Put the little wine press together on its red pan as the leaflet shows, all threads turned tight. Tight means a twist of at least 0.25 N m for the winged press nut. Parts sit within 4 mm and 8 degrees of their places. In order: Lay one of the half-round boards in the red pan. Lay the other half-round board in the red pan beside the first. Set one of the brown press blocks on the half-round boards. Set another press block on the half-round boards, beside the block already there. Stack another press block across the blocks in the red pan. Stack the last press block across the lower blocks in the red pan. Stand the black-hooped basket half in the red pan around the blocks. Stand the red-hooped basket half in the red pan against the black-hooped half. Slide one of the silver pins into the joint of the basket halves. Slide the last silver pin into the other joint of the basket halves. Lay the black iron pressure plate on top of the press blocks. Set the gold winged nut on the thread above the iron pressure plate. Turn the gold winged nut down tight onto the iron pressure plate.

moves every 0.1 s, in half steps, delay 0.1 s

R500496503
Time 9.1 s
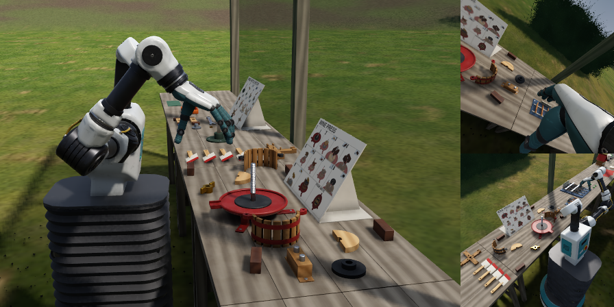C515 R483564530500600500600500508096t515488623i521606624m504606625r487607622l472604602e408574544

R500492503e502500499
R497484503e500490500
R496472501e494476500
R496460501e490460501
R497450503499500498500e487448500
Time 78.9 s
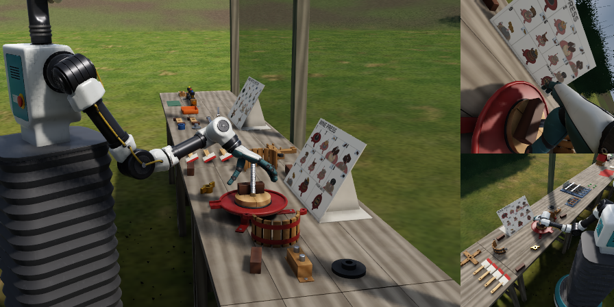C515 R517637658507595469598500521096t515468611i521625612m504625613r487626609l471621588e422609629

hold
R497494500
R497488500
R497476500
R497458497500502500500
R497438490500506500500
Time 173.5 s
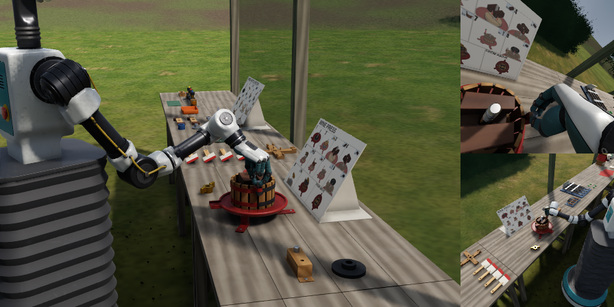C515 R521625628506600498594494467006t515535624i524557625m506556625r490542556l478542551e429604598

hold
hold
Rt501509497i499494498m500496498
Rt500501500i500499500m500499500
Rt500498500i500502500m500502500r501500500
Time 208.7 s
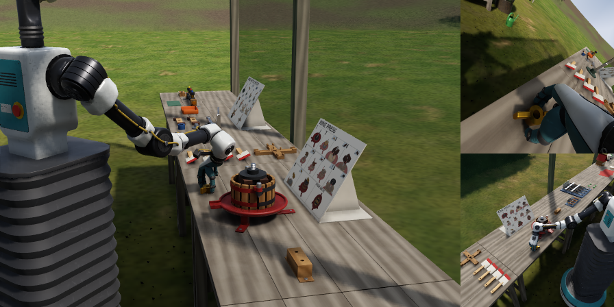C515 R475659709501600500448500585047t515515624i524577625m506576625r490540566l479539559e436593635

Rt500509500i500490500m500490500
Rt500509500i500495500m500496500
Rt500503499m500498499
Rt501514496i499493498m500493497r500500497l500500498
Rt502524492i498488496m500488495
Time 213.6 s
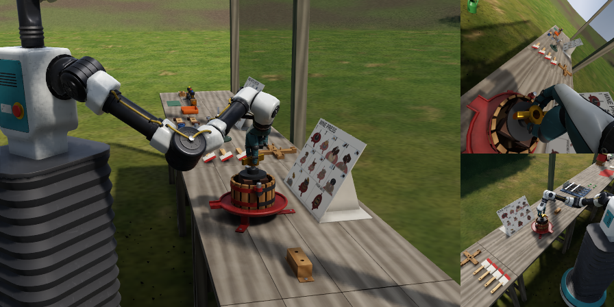C515 R517613650500600500481500598030t515523624i524568626m506567625r490542556l478542551e467582575

R497494500500530500500
R497496500499556498500
R497496500499570498500
R497494500502572499500
R496496501502572499500
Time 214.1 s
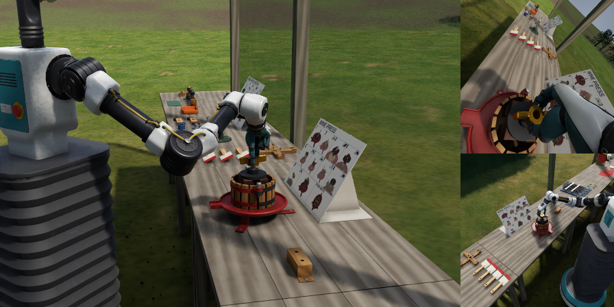C515 R517613650500600500527500596030t515523624i524568626m506567625r490542556l478542551e464584566

R496496501500574500500
R496496501500574500500
R496496501500574500500
R496494501500572500500
R497494503498574501500
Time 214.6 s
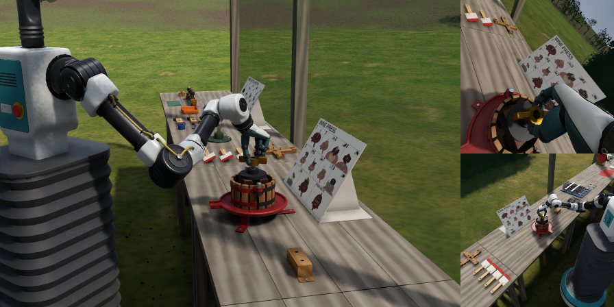C515 R517613650500600501580499560030t514523624i524568626m506568625r490542556l478542551e455596575

R497496503498574501500
R496494501500568500500
R496494501500544500500
R496494501498518501500
R496494501
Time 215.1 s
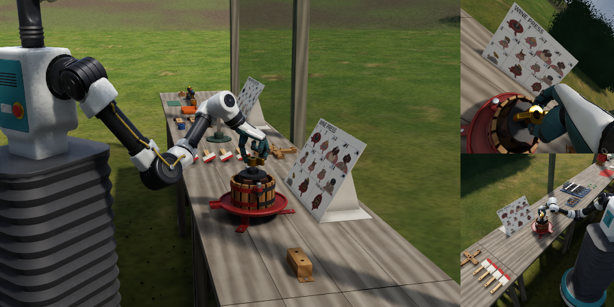C515 R517613650500600501598500518030t514523624i524568626m506568626r490542556l478542551e447604592

Rt505527492m500485494r500501500
R496496501t504521495i499488497m500489496
Rt501507499i500496499m500496499r499500500
Rt500499500i500501500m500501500r500499500
Rt500497500i499503500m500503500
Rt500496500i499505500m500505500
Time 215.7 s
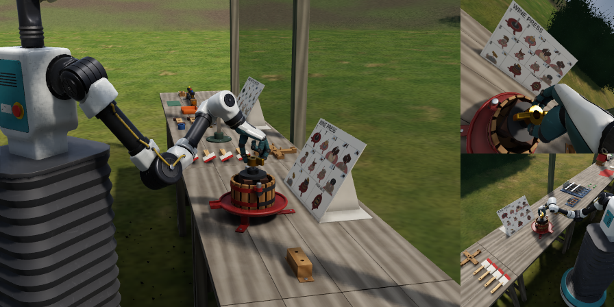C515 R517613650500600500598500518035t514520624i524570626m506570626r490542556l478542551e447604592

Rt501490499i499512499m500511499r500499504l500498504
Rt501494500i500509500m500512499l500499503
Ri500505500m500506500r500499507l501498506
Rl500500503
R497496500t501501500m500498500r500499504l500500503
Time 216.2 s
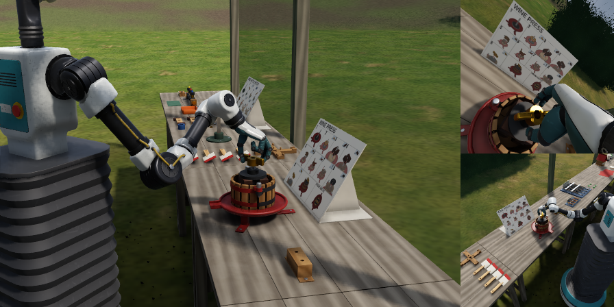C515 R517613650500600500598500518052t514513624i523580626m506581625r490541563l478540556e447603592

R497492500r500500502l500500502
R498482501r500500502
R498470501
R497460500l501500501
R497460500
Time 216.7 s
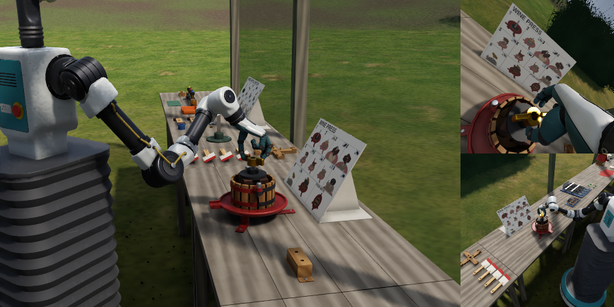C515 R517608650500600500598500518051t515514624i523580626m506580625r490540566l478540559e449602594

R497472500l500499501
R497488500l500499501
hold
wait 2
Rt515508501i501510500m501504501r500500502
Rt540527494i502529495m501520502r499500517l500500504
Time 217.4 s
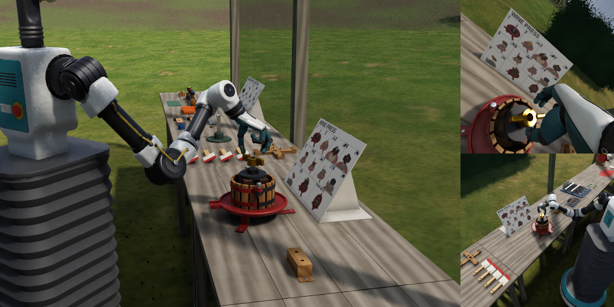C515 R517605650500600500598500518051t516514624i523580626m506580625r490540566l479539560e450601594

Rt552549479i502547485m500543497r496526548l496508530
Rt537565462i502551472m498560482r493578546l487543544
Rt501567454i501530481m498546480r493598515l479576524
Rt485544469i500512490r496577484l485573495
Rt488517489i500505495m499509492r500525488l494536487
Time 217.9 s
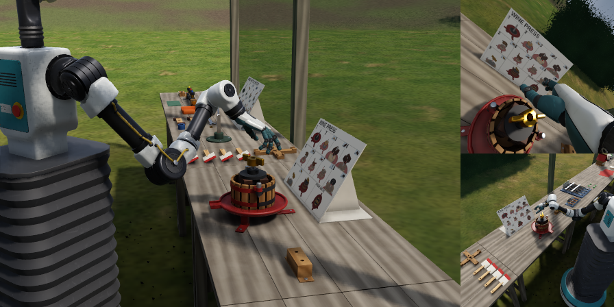C515 R517605650500600500598500518033t569593580i526639602m505644610r483625614l461596603e450601594

Rt499498503i497494506m499498502r501503497l499511491
Rt498485510i491465523m499457519r501474514l500496503
Rt488473513i490430528m500410503r504432509l506465513
Rt475461507i495424516m502407465r506409475l515429497
Rt468458495i500443501m503443453r506432450l517432469
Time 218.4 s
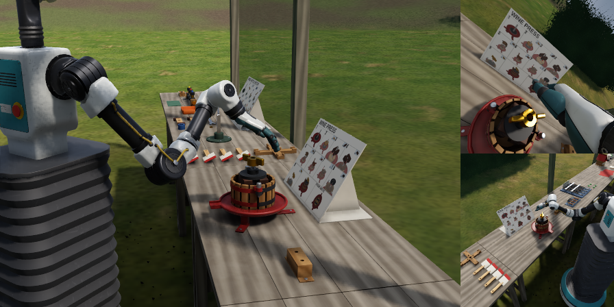C515 R517605650500600500598500518000t552582588i516591628m503578621r486588619l464595602e450601594

Rm502483469r503472454l506460460
Rt487484494l505490472
Rt495494498i500496499m500499494r500500493
Rt496497498i500496499m500500495l501500495
R502498499500500494500t497498499
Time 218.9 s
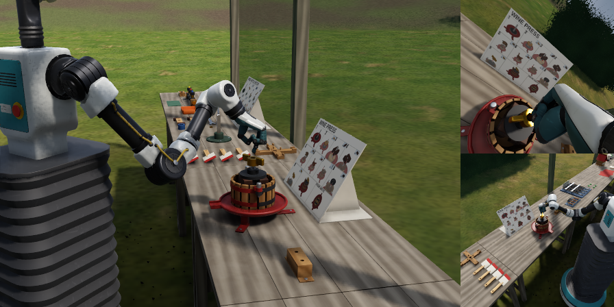C515 R517605650500600500598500518000t524546581i517549625m506543577r490540567l477538561e450601594

R510500497502500487500i500499500
R521506490505500478500i500501500
R528508487505500469500
R527510488505500469500
R522508492505500475500
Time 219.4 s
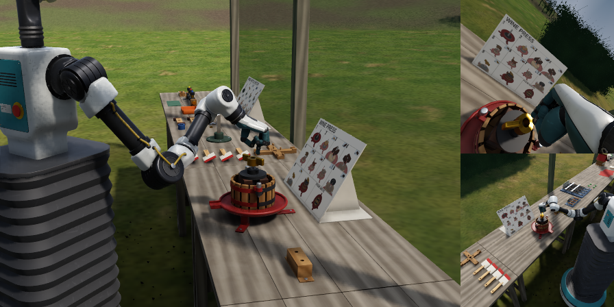C515 R523607648517599503597483518000t521544580i518546624m506544575r490540566l478539559e447604587

R512512492503500485500
R501518492i500502501
R486516478
R473508462
R459502461
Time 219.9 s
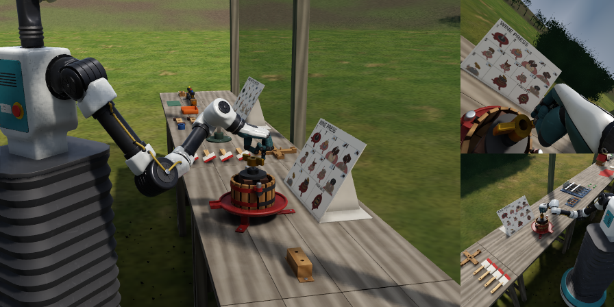C515 R525611645526597505595474517000t521544580i518548625m506544575r490540566l478539559e445604577

R447500471
R437498493i499499500
R432498516
R441498542i500498499
R458498562
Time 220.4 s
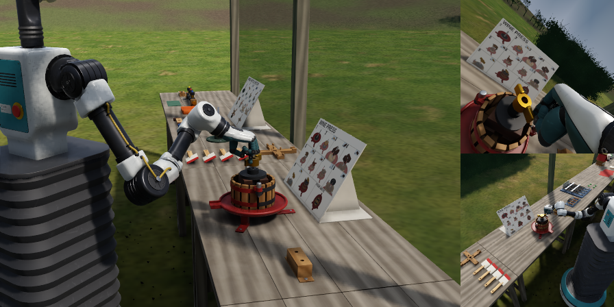C515 R510611642526596505595474517000t521544580i517550625m506544575r490540566l478539559e435611578

R485498573i500499500
R512498571i499501500
R542500556i499500500
R561500535i500499500
R568498506i500501500
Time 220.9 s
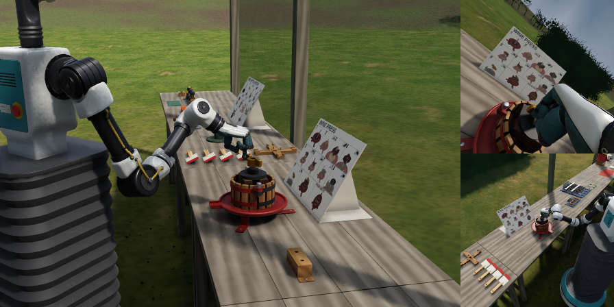C515 R513612658525597504595474517000t521544580i517548624m506544575r490540566l478539559e433611599

R566496479i500499500
R549496453
R529496439
R499498430i499503501
R474498433
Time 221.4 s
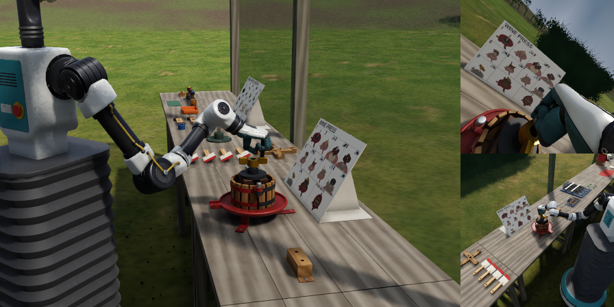C515 R526612649525597505595474517000t521544580i518545624m506544575r490540566l478539559e444606583

R449498449i499502501
R431496472
R426498502
R432498528
R451500554
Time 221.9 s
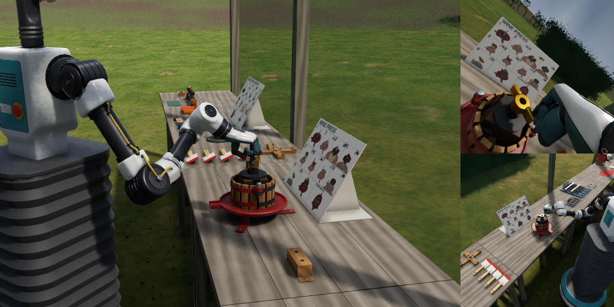C515 R512612641526596505595474517000t521544580i517548625m506544575r490540566l478539559e436610576

R473498570
R503500571i500499500
R529498565
R553500544
R565498521i499502501
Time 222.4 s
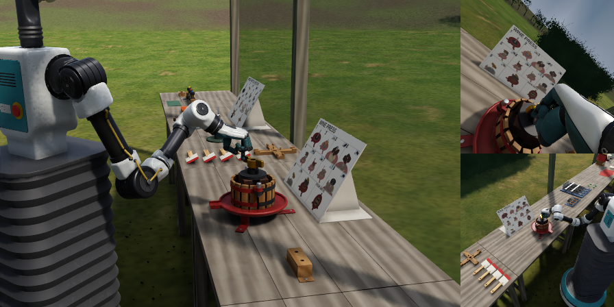C515 R511612657525597504595474517000t521544580i517546624m506544575r490540566l478539559e432612598

R568498490i499502501
R560498465i499503501
R539498444i499503501
R514496430
R484496432i499503501
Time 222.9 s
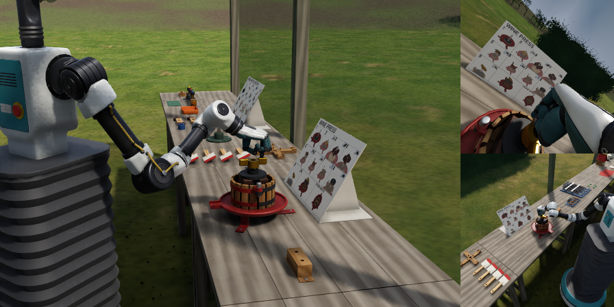C515 R526613651525597504595474517000t521544580i517547624m506544575r490540566l478539559e444606585

R460496440
R438498464
R427498488
R429498518i500498499
R441498542i500497499
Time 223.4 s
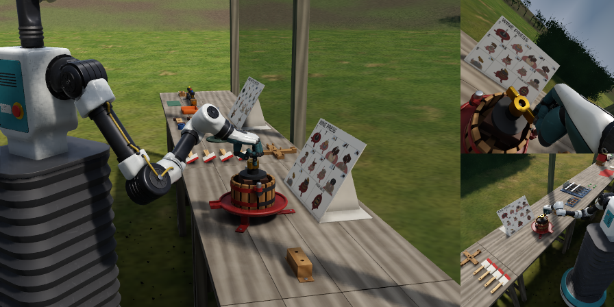C515 R513613640526596505595474517000t521544580i517551626m506544575r490540566l478539559e437609574

R464498562i500498499
R488500573i501494498
R518500568
R542500556
R561498532
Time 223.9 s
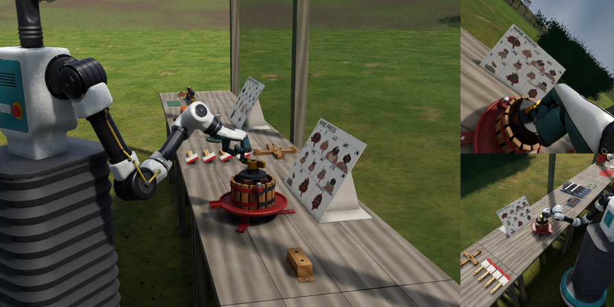C515 R510614656526597504595474517000t521544580i518545623m506544575r490540566l478539559e430612597

R569498507
R563498476
R551498452i499503501
R525498434i499504501
R499496428i499505502
